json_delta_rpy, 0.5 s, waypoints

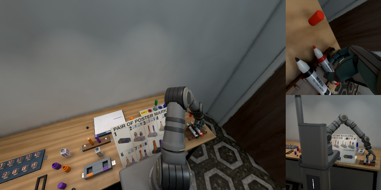R 250 -397 33, -30 24 -92, -1 -97 -25, 28, tips 12 19 104, 20 59 105, 5 60 105. Base. Camera 16 127 762, 67 -27 -69, -38 -93 0

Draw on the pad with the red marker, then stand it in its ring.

{"arm": {"position": {"x": -1.1, "y": 1.3, "z": -7.8}, "grip": 0.33, "thumb": {"thumb_x": 0.1, "thumb_y": 2.4, "thumb_z": 0.0}, "index": {"index_x": 0.0, "index_y": -2.5, "index_z": 0.0}, "middle": {"middle_x": 0.0, "middle_y": -2.0, "middle_z": 0.0}}, "base": {"forward": 0.0, "left": -0.1, "turn_left": 0.0}}
